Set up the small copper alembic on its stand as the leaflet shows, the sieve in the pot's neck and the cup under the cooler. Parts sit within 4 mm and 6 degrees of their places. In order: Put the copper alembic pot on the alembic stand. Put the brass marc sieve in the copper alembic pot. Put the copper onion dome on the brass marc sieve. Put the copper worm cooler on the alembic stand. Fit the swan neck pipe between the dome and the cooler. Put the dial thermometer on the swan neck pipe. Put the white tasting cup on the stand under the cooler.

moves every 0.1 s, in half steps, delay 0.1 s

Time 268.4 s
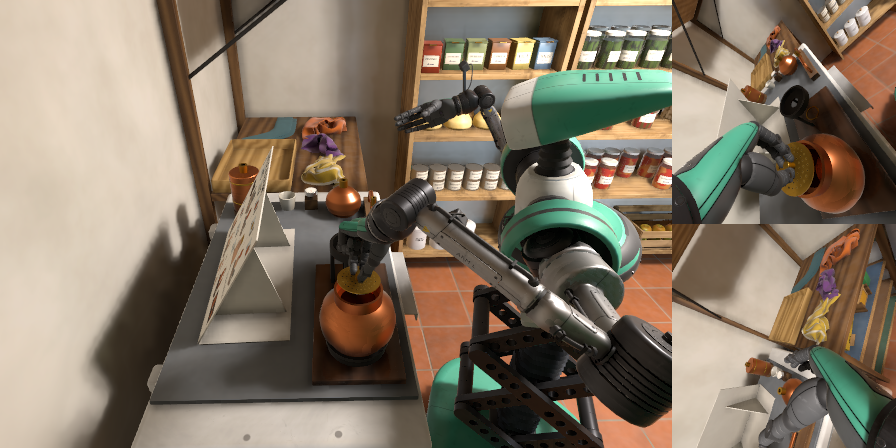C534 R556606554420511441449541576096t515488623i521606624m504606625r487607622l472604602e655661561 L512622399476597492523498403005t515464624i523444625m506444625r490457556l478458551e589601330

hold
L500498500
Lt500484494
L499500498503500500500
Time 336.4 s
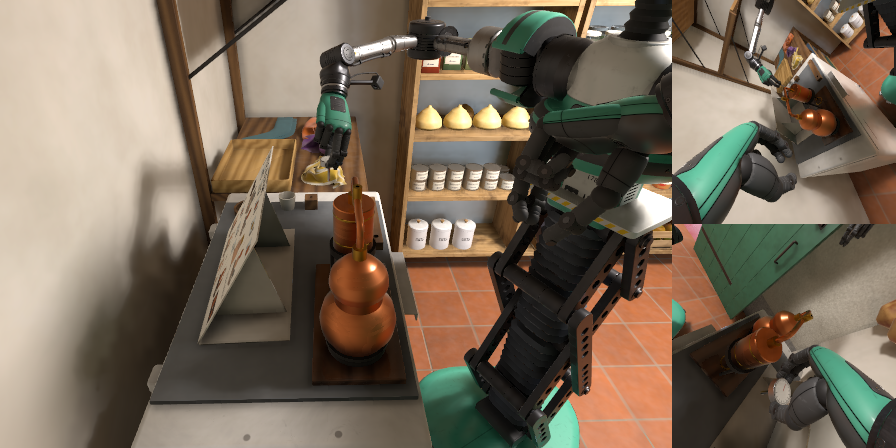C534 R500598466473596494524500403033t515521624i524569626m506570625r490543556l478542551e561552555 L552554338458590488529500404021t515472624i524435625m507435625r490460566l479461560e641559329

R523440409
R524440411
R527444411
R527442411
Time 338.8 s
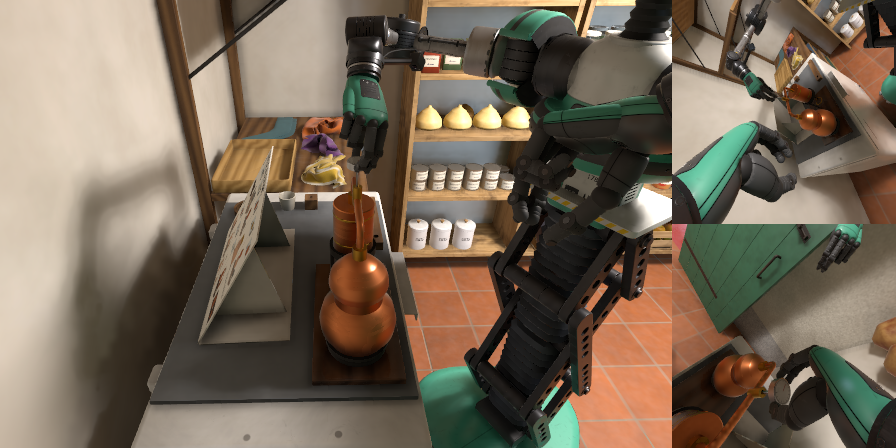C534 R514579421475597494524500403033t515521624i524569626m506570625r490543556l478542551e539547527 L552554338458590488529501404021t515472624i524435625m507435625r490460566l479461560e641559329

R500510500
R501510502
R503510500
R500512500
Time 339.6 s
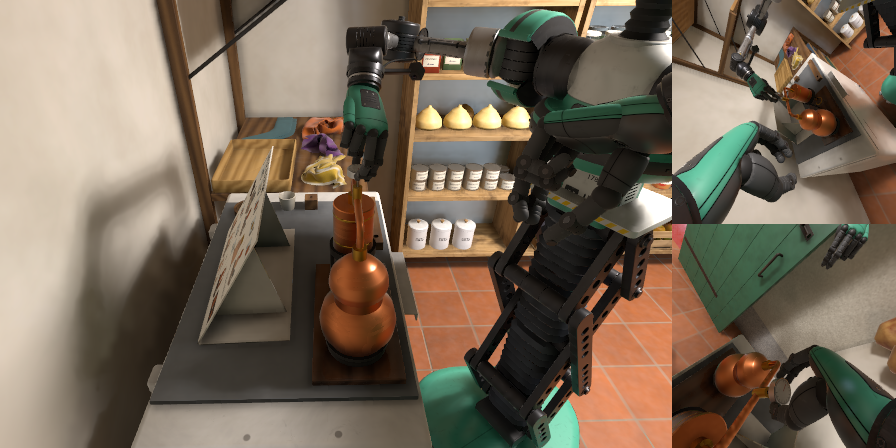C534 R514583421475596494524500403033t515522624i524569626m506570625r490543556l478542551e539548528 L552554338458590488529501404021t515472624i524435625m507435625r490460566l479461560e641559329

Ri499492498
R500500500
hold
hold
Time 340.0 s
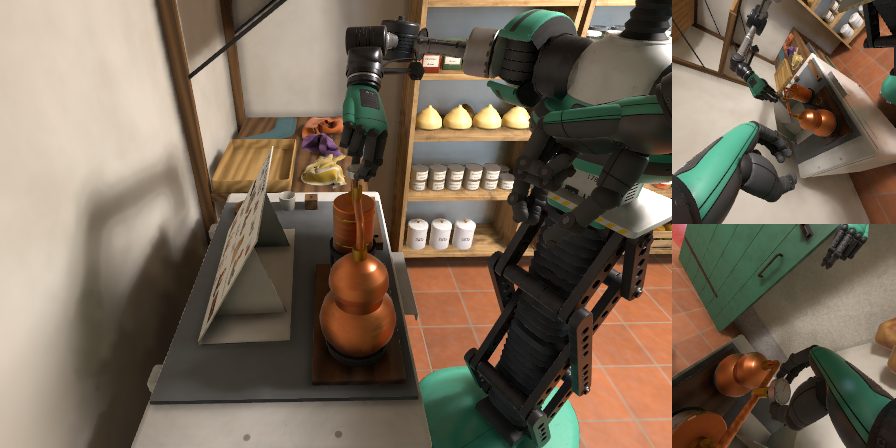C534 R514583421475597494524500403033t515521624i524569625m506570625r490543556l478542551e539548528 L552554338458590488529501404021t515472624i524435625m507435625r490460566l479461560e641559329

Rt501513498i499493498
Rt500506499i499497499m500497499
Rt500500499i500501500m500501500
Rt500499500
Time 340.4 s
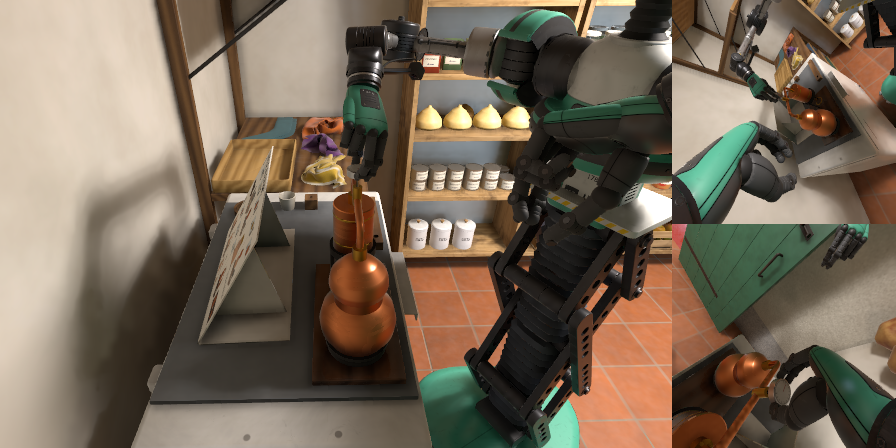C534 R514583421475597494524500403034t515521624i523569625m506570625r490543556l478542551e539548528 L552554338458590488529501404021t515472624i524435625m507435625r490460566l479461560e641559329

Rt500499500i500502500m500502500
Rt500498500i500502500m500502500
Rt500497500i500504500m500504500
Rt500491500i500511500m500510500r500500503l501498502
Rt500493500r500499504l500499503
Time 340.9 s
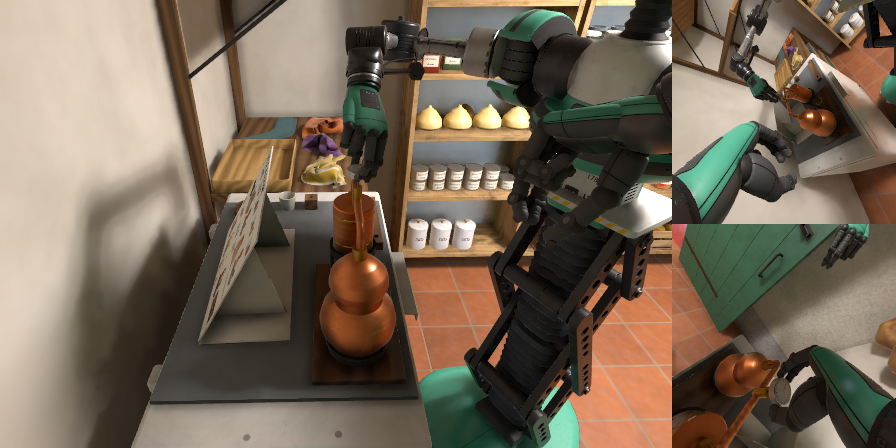C534 R514583421475597494524500403040t514518624i524572625m506573626r490543556l478542551e539548528 L552554338458590488529501404021t515472624i524435625m507435625r490460566l479461560e641559329

Rr500498507l501498506
Rr500499504
Ri500501500r500500504l500499502
Rr500500502l500500502
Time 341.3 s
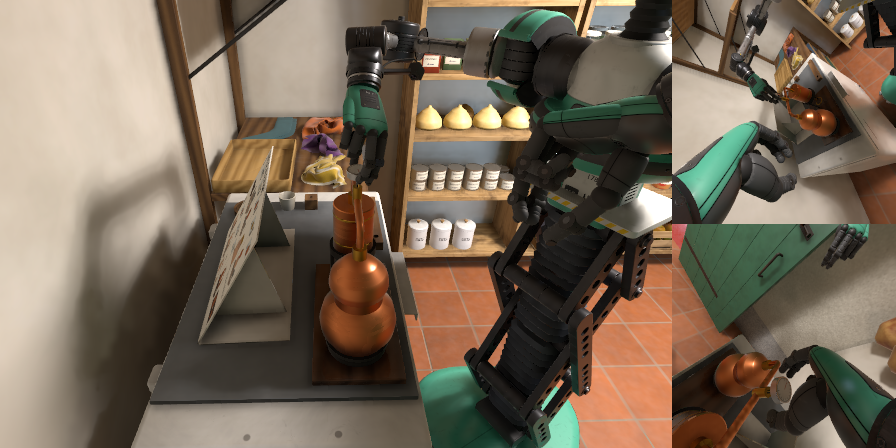C534 R514583421475597494524500403056t514511624i524582625m506582626r490541562l479540556e539548528 L552554338458590488529501404021t515472624i524435625m507435625r490460566l479461560e641559329

Rr500500502
Rr500500502
Rl500500501
Rr500499501l500500501
Ri500501500m500501500
R503484500t501494500i500507500m500507500
R504464502t501489500i500511500m500511500
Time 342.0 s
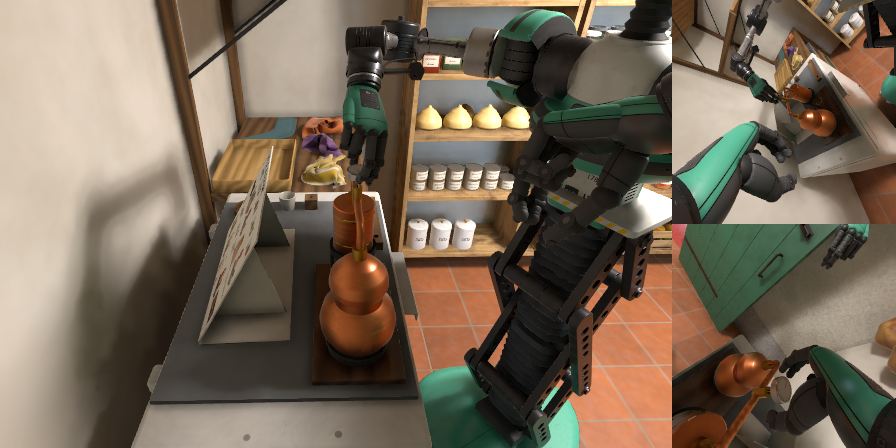C534 R514583421475597494524500403057t514511624i524582625m506582626r490540566l478539559e539548528 L552554338458590488529501404021t515472624i524435625m507435625r490460566l479461560e641559329

R503452508496502498500
R499452516486504495500
R493462525476508490500
R487480534471510487500
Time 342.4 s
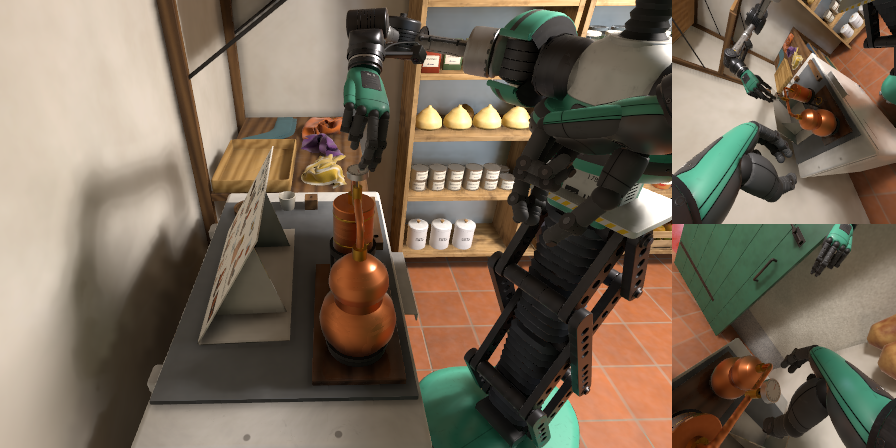C534 R514574423476597490523496403077t515501624i524593625m506593626r490540566l478539559e540547530 L552554338458590488529501404021t515472624i524435625m507435625r490460566l479461560e641559329

R484494536468512486500
R484498536465512486500
R483498534465510486500
R483498534465510486500
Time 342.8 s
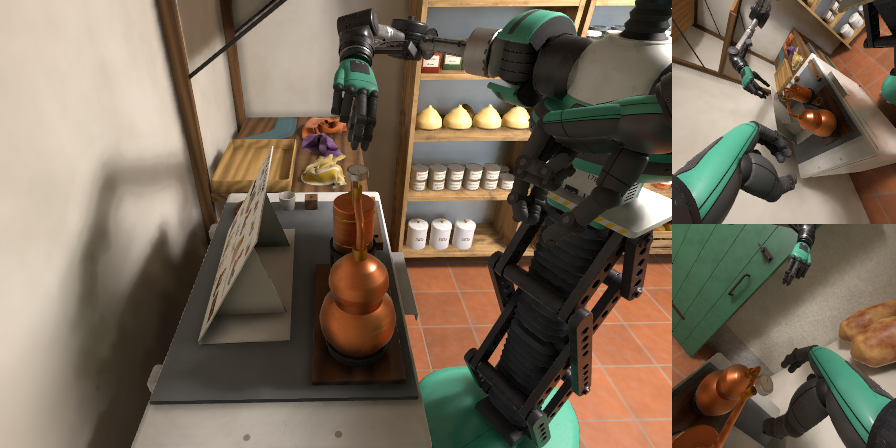C534 R511571429484594469513471405078t515500624i524593625m506593626r490540566l478539559e547550541 L552554338458590488529501404021t515472624i524435625m507435625r490460566l479461560e641559329

R485498533465510486500
R486500535465512486500
R484500536465512486500
R484498536465510486500
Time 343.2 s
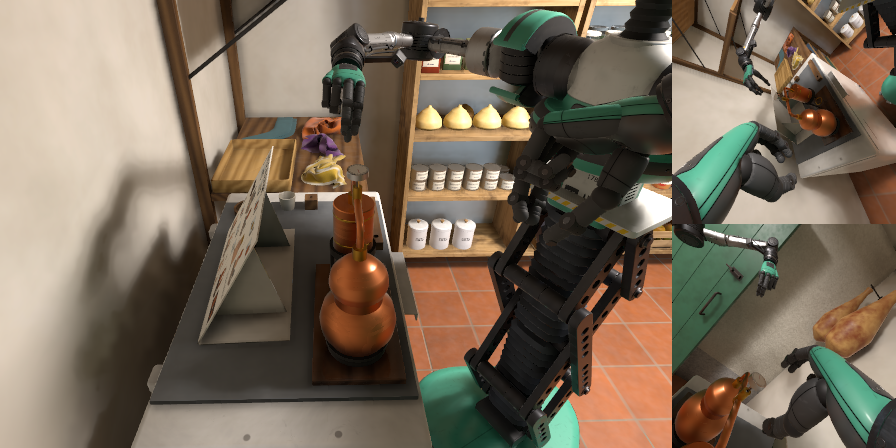C534 R508571435490585447502447415078t515500624i524593625m506593626r490540566l478539559e556552551 L552554338458590488529501404021t515472624i524435625m507435625r490460566l479461560e641559329

R485500533465510486500
R485502533464512484500
R484502536464512484500
R483504537467514485500
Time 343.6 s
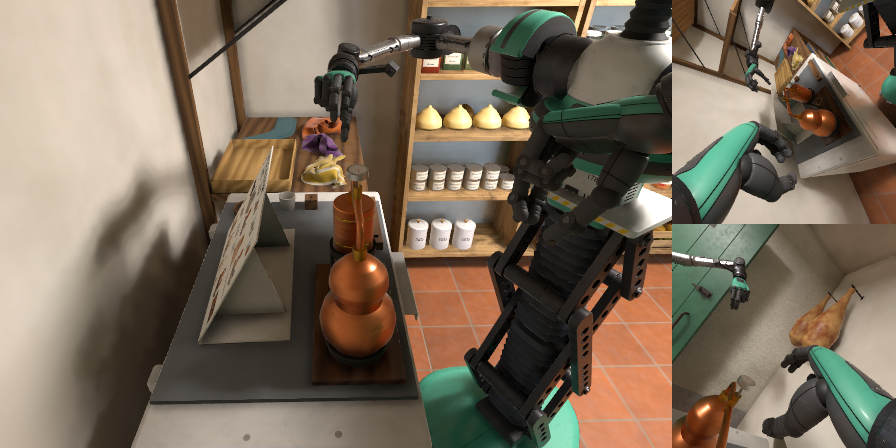C534 R505570442494569428488428432078t515500624i524593625m506593626r490540566l478539559e564551557 L552554338458590488529501404021t515472624i524435625m507435625r490460566l479461560e641559329

R484506539467514485500
R484508539466514483500
R482510543467516482500
R481514546470518482500
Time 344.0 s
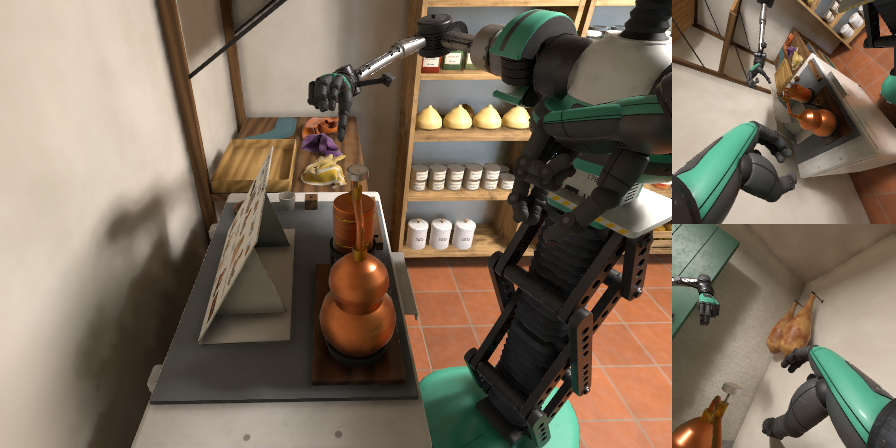C534 R501571449493551414473416453078t515500624i524593625m506593626r490540566l478539559e568550559 L552554338458590488529501404021t515472624i524435625m507435625r490460566l479461560e641559329

R480518551473520480500
R480522554474520477500
R478530558478522476500
R477536561484522475500
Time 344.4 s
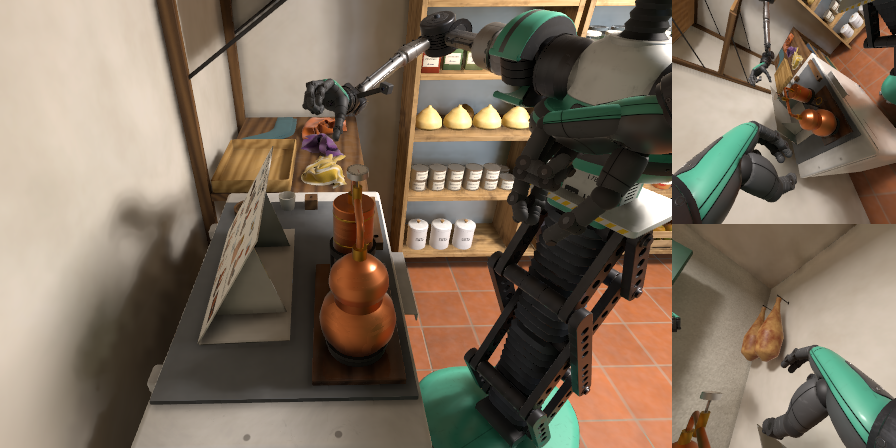C534 R497574460487534407454415475078t515500624i524593625m506593626r490540566l478539559e572550561 L552554338458590488529501404021t515472624i524435625m507435625r490460566l479461560e641559329

R476544566490524473500
R476552569496524471500
R475554572501524470500
R475554572504524468500
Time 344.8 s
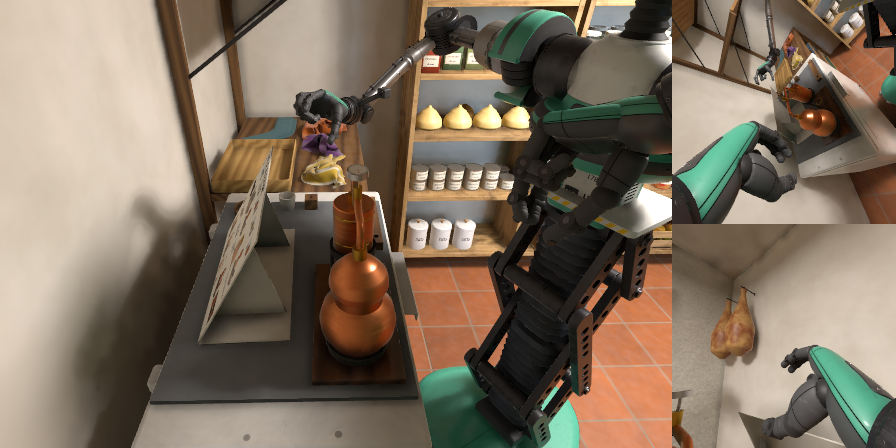C534 R491583473477530408435424491078t515500624i524593625m506593626r490540566l478539559e576548563 L552554338458590488529501404021t515472624i524435625m507435625r490460566l479461560e641559329

R475556572504524468500
R477558574502526469500e520498508
R477558578501526470500
R479558580499526471500
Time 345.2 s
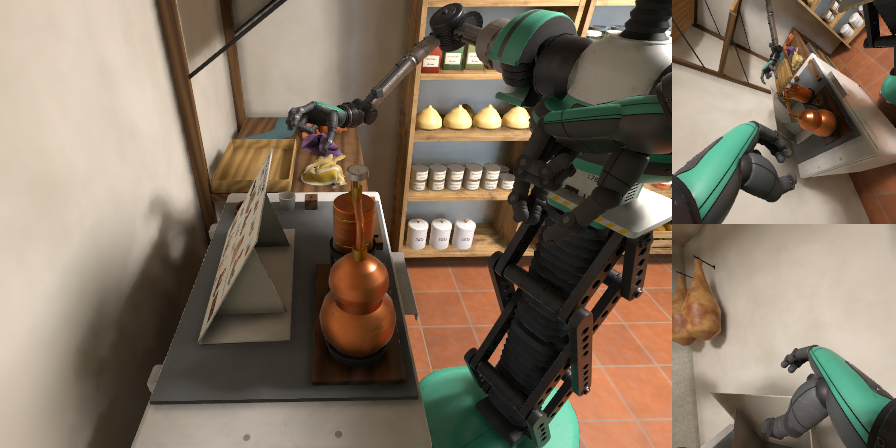C534 R486596489469538413419442503078t515500624i524593625m506593626r490540566l478539559e580546565 L552554338458590488529501404021t515472624i524435625m507435625r490460566l479461560e641559329

R480560581497528472500
R481562583496530474500
R483564586494530475500
R486564587492530476500
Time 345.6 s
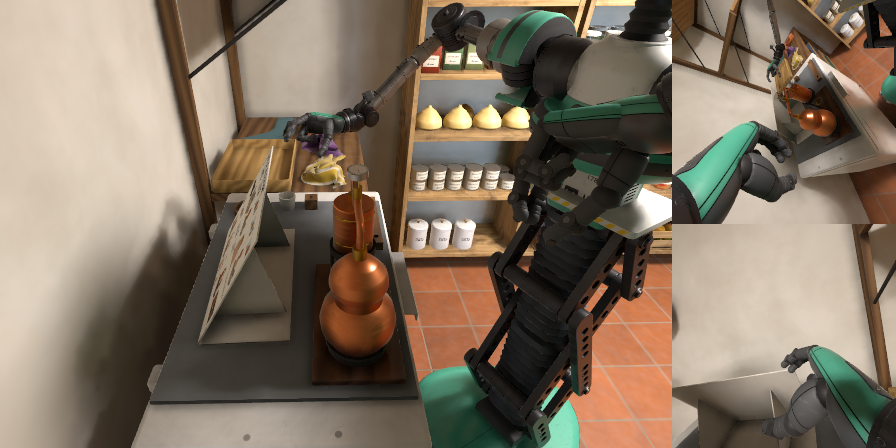C534 R481609506461544419411460521078t515500624i524593625m506593626r490540566l478539559e581546565 L552554338458590488529501404021t515472624i524435625m507435625r490460566l479461560e641559329

R487564588491530477500
R488564590491532477500
R490564591490532480500
R492564592489532481500
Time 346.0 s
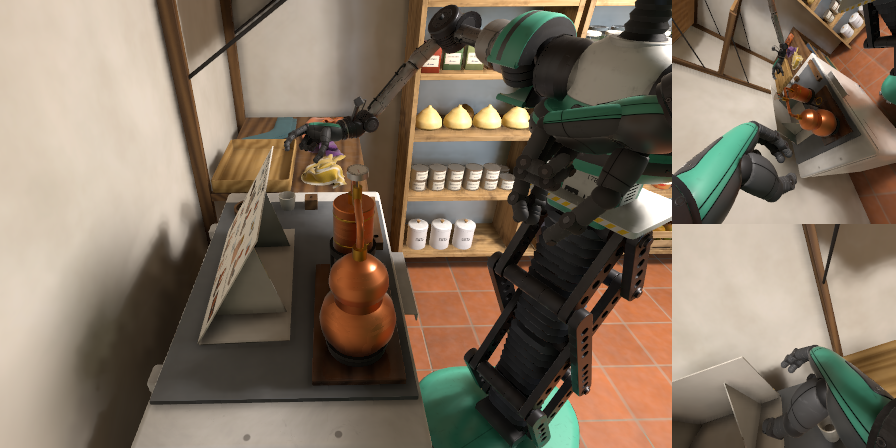C534 R478623525452547426412477543078t515500624i524593625m506593626r490540566l478539559e579548564 L552554338458590488529501404021t515472624i524435625m507435625r490460566l479461560e641559329

R490566589489534481500
R489570584489532481500
R483578562491526484500
R475584530495518489500
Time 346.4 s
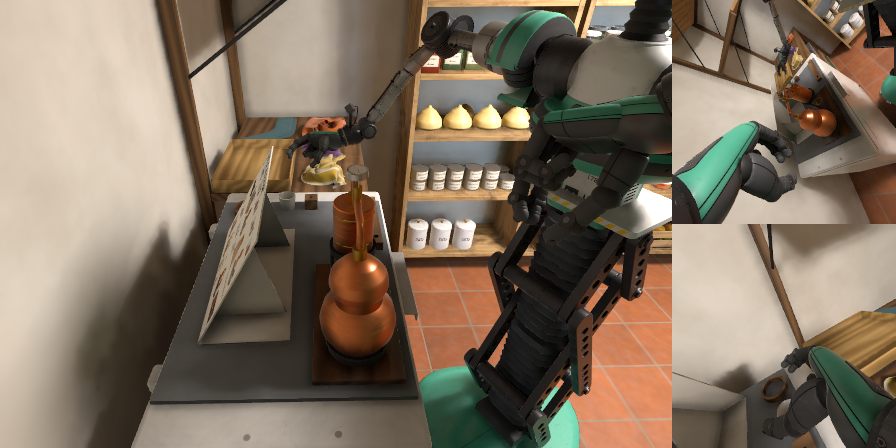C534 R475637544442548434423494563078t515500624i524593625m506593626r490540566l478539559e574551562 L552554338458590488529501404021t515472624i524435625m507435625r490460566l479461560e641559329

R474574504498512494500
R479554491
R487530489
hold
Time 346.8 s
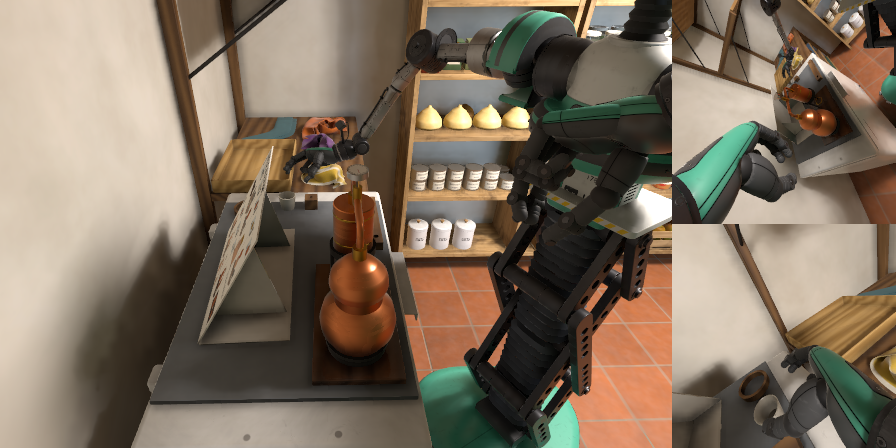C534 R470653548439550438428500570078t515500624i524593625m506593626r490540566l478539559e563561556 L552554338458590488529501404021t515472624i524435625m507435625r490460566l479461560e641559329

hold
hold
R497510490t500503500i500499500m500499500
R493522480500498497500t500507500i500495500m500495500
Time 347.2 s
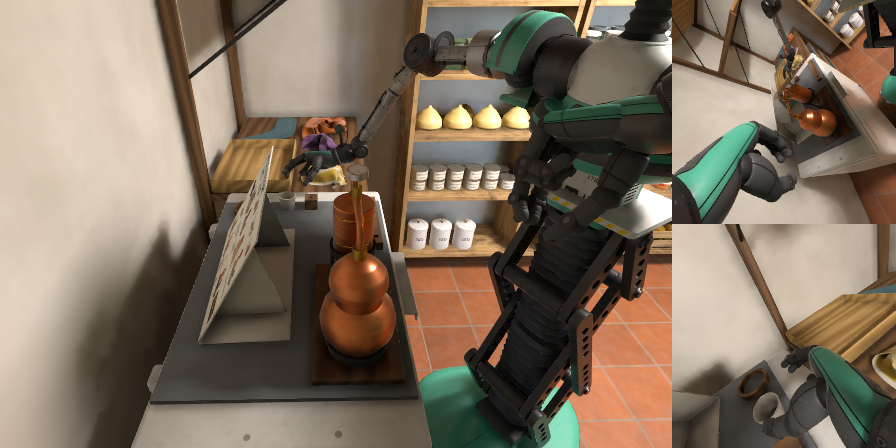C534 R470654547439550439429499570078t515500624i524593625m506593626r490540566l478539559e562562555 L552554338458590488529501404021t515472624i524435625m507435625r490460566l479461560e641559329

R490532473
R488534469500500497500t500507500i500495500m500495500e476522473
R483536470500500497500t500506500i500495500m500495500e471526467
R478530474t500506500i500495500m500495500
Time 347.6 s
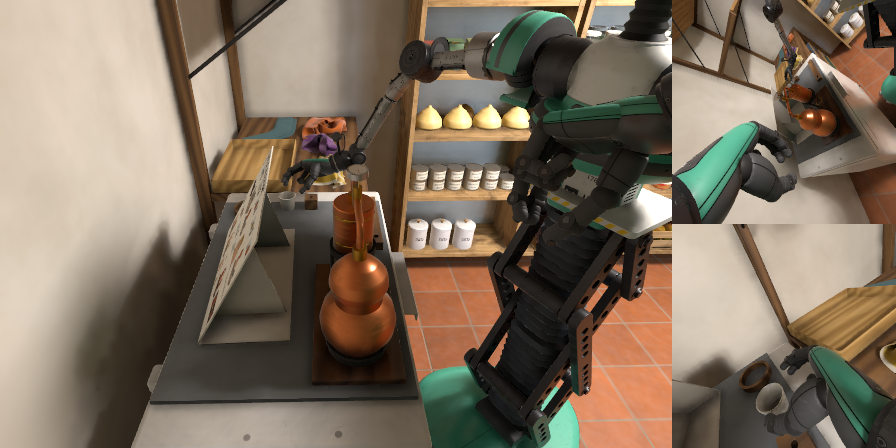C534 R468660542441551438428501570067t515507624i524588625m506588626r490540566l478539559e559566551 L552554338458590488529501404021t515472624i524435625m507435625r490460566l479461560e641559329

R482528478t499505500i500495500m500495500
R485520483t499504500i500495500m500495500
R491510491t500504500i500495500m500495500
Rt500504500i500495500m500495500
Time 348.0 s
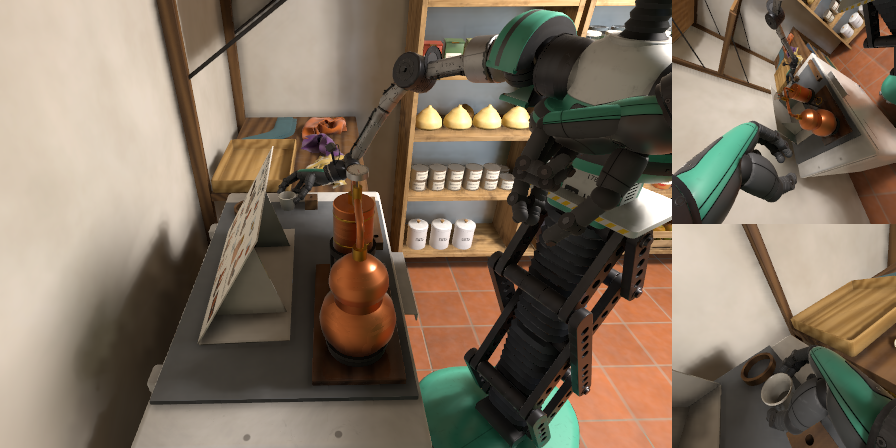C534 R465666537441552438428501569054t515513624i524582625m506582626r490540566l478539559e554572545 L552554338458590488529501404021t515472624i524435625m507435625r490460566l479461560e641559329

Rt500504500i500495500m500495500
Rt500499500i501500500m500495500
Rm500494500
Rt500502500i500498500m500499499
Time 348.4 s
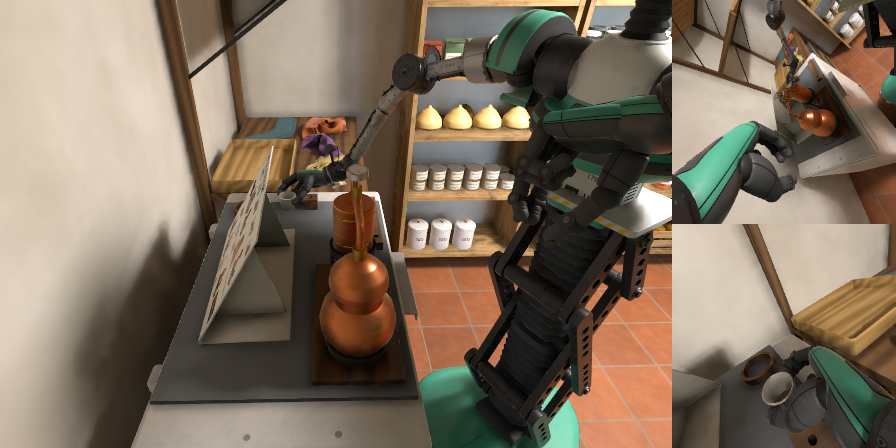C534 R464666537441552438428501569047t515515624i524578625m506577626r490540566l478539559e554572545 L552554338458590488529501404021t515472624i524435625m507435625r490460566l479461560e641559329

Rt501511499i499495499m500497498r500500499l501500499
Rt501519498i499492499m500495498r500500497l501500497
Rt501519497i499492499m500493498
Ri499491499m500492498r500500497
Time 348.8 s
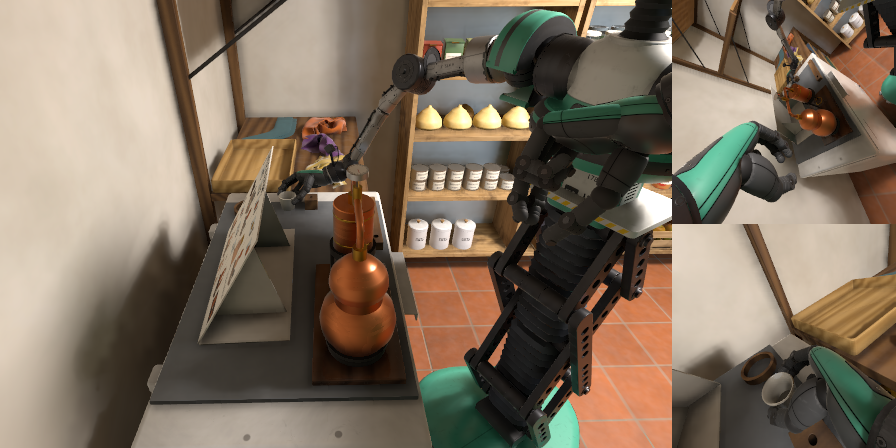C534 R464666537441552438428501569045t515516624i524577625m506575625r490540565l479539558e554572545 L552554338458590488529501404021t515472624i524435625m507435625r490460566l479461560e641559329

Ri499490499m500491498r500500497l500500498
Rl500500498
Rr500500497l500501498
hold
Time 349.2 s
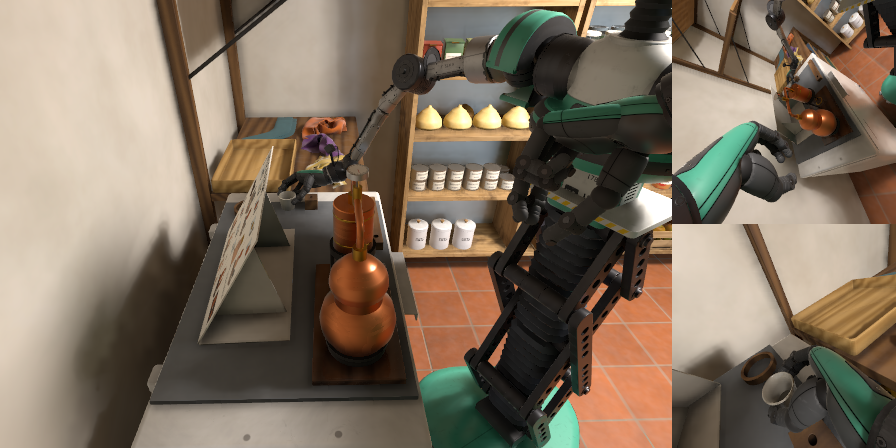C534 R464666537441552438428501569044t515517624i524577625m506575625r491540561l479540555e554572545 L552554338458590488529501404021t515472624i524435625m507435625r490460566l479461560e641559329

R500496500r500501497l500501498
R502482499
R506468495500502500500
R524462478500506500500r499501499l500501498
R543464457500510500500
